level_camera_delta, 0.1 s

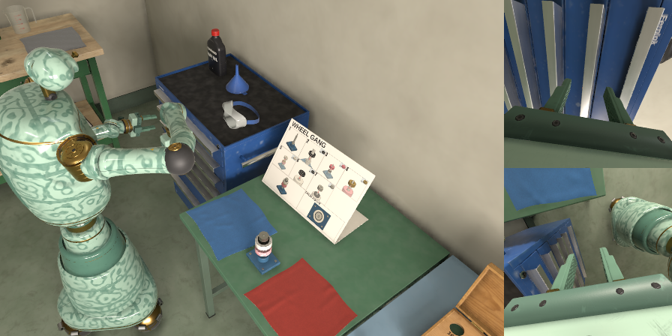R -272 1034 1164, 0 100 1, -82 1 -57, 41. L -487 1212 1631, 80 23 55, 25 -97 3, 56. Base. Camera 2050, 0 68 73, 100 0 0

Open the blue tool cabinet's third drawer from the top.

R500500500 L518543480499499492500 B500500500
